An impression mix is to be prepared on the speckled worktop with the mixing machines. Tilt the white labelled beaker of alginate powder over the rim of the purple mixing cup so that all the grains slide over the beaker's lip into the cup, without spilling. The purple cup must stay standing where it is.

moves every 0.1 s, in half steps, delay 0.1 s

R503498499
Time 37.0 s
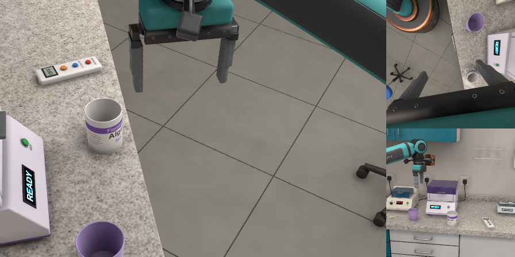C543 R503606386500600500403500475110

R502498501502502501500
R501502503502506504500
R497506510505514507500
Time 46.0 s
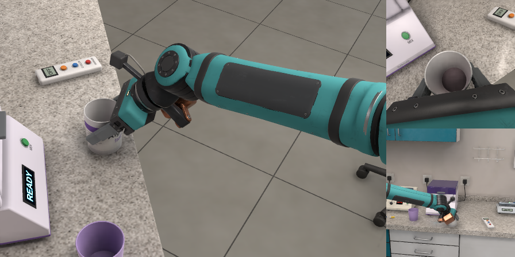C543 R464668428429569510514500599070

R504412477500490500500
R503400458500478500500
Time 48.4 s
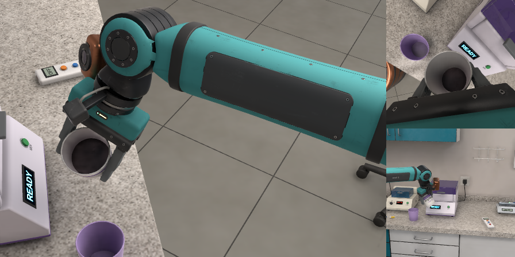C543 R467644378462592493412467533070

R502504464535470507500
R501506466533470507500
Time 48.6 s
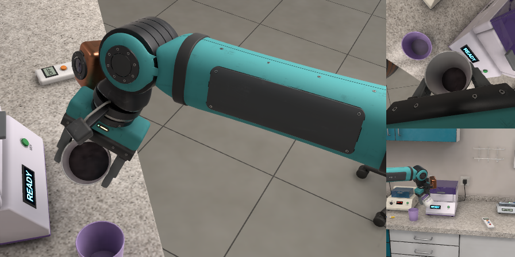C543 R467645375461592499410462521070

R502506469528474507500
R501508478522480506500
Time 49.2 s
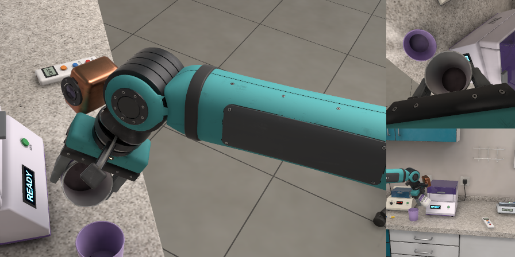C543 R467647371457590508410456501070

hold
hold
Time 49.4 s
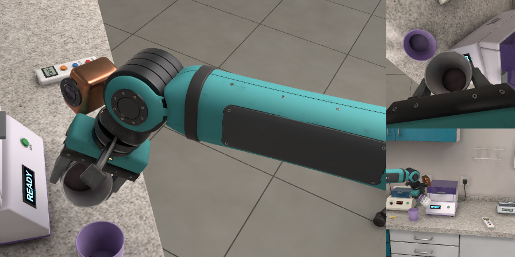C543 R467647371457590508410457501070

hold
hold
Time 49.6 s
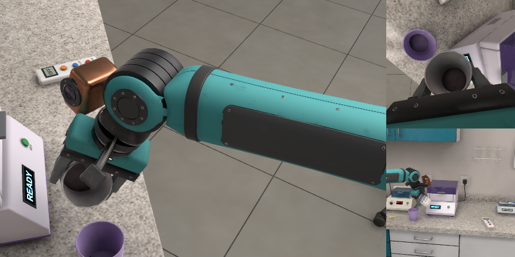C543 R467647371457590508410457501070

R503498499505500503500
R503498499511500504500
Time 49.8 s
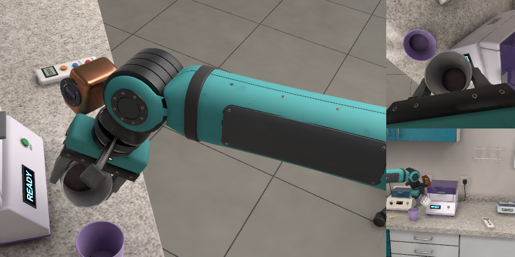C543 R467647371457590508410456500070

R503502502523500509500
R503504502532500512500
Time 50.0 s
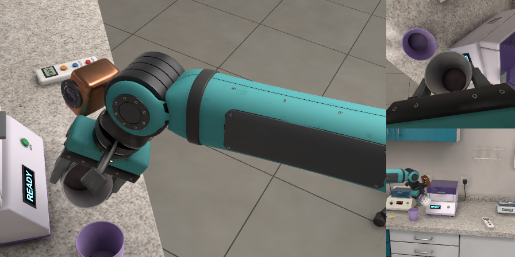C543 R467647371455588513411455498070

R503508502542500515500
R506510501546500517500
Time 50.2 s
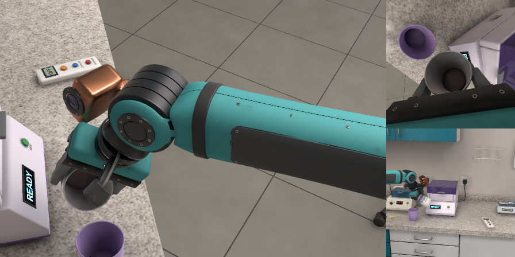C543 R467648371452585523413452493070

R505512499546500517500
R508512498546500517500
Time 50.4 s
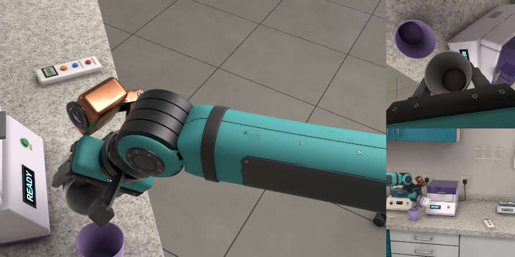C543 R467649372448578535415449486070

R507510495546500517500
R508506493546500517500
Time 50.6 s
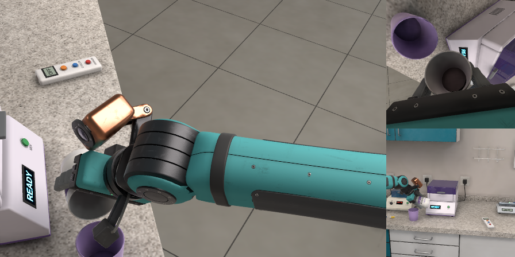C543 R468651372445570545417448479070

R507500492546500517500
R508494491546500517500
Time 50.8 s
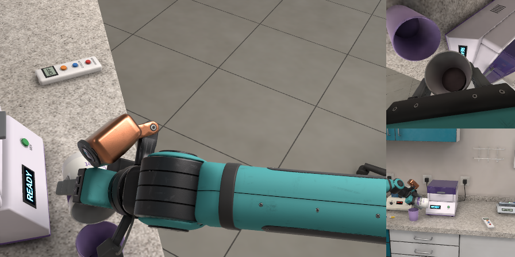C543 R468651371441561554420447472070

R506486490544500516500
R505482487542500515500
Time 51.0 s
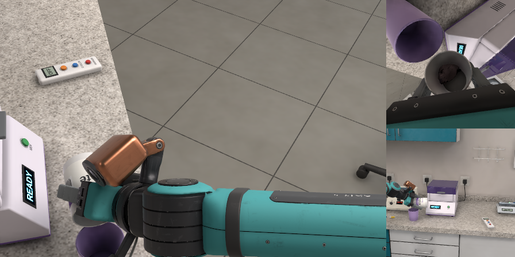C543 R469650370439550561422448465070

R504482489536500514500
R504484489532498512500
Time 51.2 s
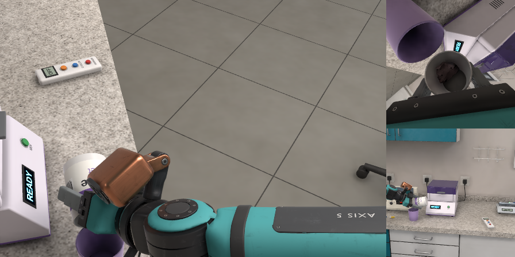C543 R469649369437540567424449459070

R506486490530498513500
R506486490528500512500
